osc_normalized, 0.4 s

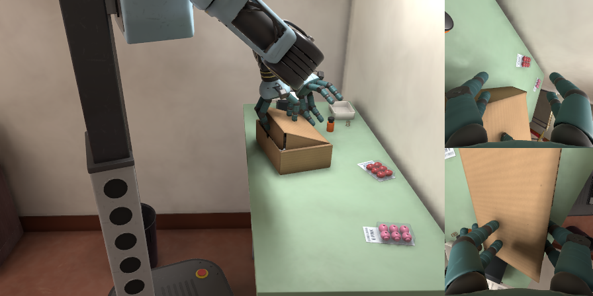R 390 24 103, 20 -2 -98, -97 10 -21, 68, tips 19 -39 131, 19 45 131, -19 46 131, -19 -36 130. L 528 0 119, 27 -77 -58, 14 -56 82, 96, tips 18 56 132, 19 -56 131, -19 -58 131, -19 57 132. Base. Camera -101 -964 600, 26 84 -48, 95 -32 -4

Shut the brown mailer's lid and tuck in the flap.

[-0.086, 0.019, -0.024, 0.012, 0.091, -0.002, 0.01, 0.000, 0.000, 0.000, 0.000, 0.000, 0.000, 0.000, 0.000, 0.000, 0.000, 0.000, 0.000, 0.028, 0.024, 0.014, 0.000, 0.000, 0.000, -0.13, 0.000, -0.076, 0.001, 0.000, 0.078, 0.002, 0.000, 0.080, 0.000, 0.000, -0.071, 0.002, 0.000, 0.000, 0.000]
